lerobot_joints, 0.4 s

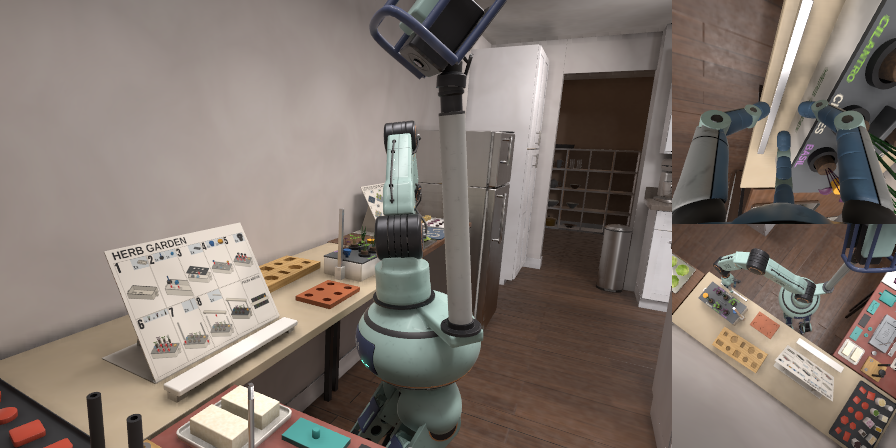R joints 117 44 91 22 52 -74, -228 -513 79, 17 -5 -98, 54 -83 13, 38, tips 0 -27 147, 24 14 147, -23 13 147. Torso joints 275. Base. Camera 411 1024 517, -25 -95 -19, -97 24 3
{"j1.pos": 116.6, "j2.pos": 44.4, "j3.pos": 90.8, "j4.pos": 21.6, "j5.pos": 52.4, "j6.pos": -74.1, "grip.pos": 27, "thumb_x.pos": 0.0, "thumb_y.pos": -27.0, "thumb_z.pos": 146.6, "index_x.pos": 23.5, "index_y.pos": 13.6, "index_z.pos": 146.9, "middle_x.pos": -23.4, "middle_y.pos": 13.3, "middle_z.pos": 146.8, "t1.pos": 274.7, "forward.pos": 0.0, "left.pos": 0.0, "turn_left.pos": 0.0}

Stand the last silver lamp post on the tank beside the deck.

{"j1.pos": 114.5, "j2.pos": 43.7, "j3.pos": 94.7, "j4.pos": 19.3, "j5.pos": 44.1, "j6.pos": -83.5, "grip.pos": 27, "thumb_x.pos": 0.0, "thumb_y.pos": -26.9, "thumb_z.pos": 147.0, "index_x.pos": 23.7, "index_y.pos": 13.8, "index_z.pos": 147.0, "middle_x.pos": -23.6, "middle_y.pos": 13.5, "middle_z.pos": 147.1, "t1.pos": 274.7, "forward.pos": -0.2, "left.pos": 0.0, "turn_left.pos": 0.0}
